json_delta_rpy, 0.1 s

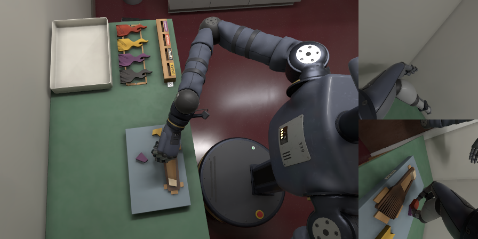R 500 0 84, 58 8 -81, -15 99 -1, 12, tips 15 28 124, 15 66 125, 7 44 63, -10 42 56, -22 42 51. L 510 341 348, 93 -30 -19, -32 -94 -8, 96, tips 15 12 123, 21 -106 124, 4 -106 125, -13 -107 122, -28 -104 102. Base. Camera 477 187 906, -6 -35 -93, -100 -1 7

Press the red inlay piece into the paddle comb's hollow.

{"right": {"position": {"x": -4.0, "y": 4.6, "z": 0.2}, "rotation": {"roll": 0.3, "pitch": -0.3, "yaw": -7.2}, "grip": 0.00}}
